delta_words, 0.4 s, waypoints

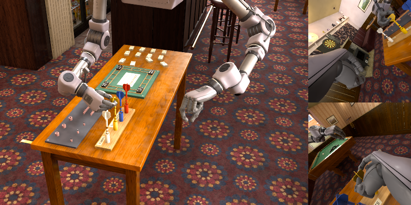R -148 790 1283, 79 45 42, 38 18 -91, 2, tips 15 33 108, 21 53 109, 5 45 64, -12 43 57, -28 40 52. L 148 727 1079, -22 90 -37, 93 31 21, 12, tips 15 -33 124, 22 -61 125, 5 -60 125, -11 -40 66, -27 -38 59. Base. Camera 940, 1 52 85, 100 -2 0

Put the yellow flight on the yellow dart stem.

R right 1 down 8 away 1 tipaway 0 close 2t502512495i499491495m500500499r500500500l500500500 L right 0 open 1t500500500i500501500r500500500l500500500 B500500500
